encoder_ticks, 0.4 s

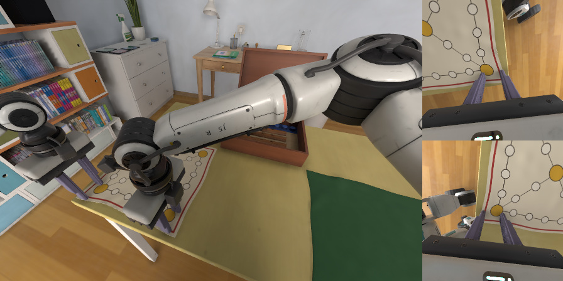R joints 105 -6 -104 96 -77 74 29, 322 101 17, 1 0 -100, 94 -34 1, 40. L joints 83 72 -83 112 88 -92 -70, 408 354 17, 0 0 -100, -94 34 0, 40. Torso joints 216. Base. Head 0 42. Camera 154 0 432, 74 0 -67, 0 -100 0
3243,1976,870,3144,1176,2887,2375,40,2991,2865,1108,3317,3053,1007,1247,40,216,0,0,2048,2048,2525

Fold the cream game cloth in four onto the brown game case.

3240,1975,867,3144,1173,2885,2375,40,2987,2866,1106,3317,3050,1011,1247,40,216,0,0,2048,2048,2524
